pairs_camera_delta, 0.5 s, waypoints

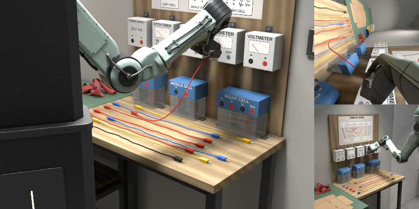R 187 -175 1474, 48 47 74, -73 -25 64, 3, tips 23 40 128, 24 70 131, 8 55 76, -13 52 67. Base. Camera 592, 0 -94 -33

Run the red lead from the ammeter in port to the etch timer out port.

position x=-75 y=+27 z=+0 rotation rx=-0.2 ry=+12.5 rz=+27.1 grip=+6 thumb thumb_x=-1 thumb_y=-4 thumb_z=+1 index index_x=-1 index_y=+6 index_z=+0 middle middle_x=+0 middle_y=-2 middle_z=+11 ring ring_x=+0 ring_y=-3 ring_z=+10 | base forward=+0 left=+0 turn_left=+0.0
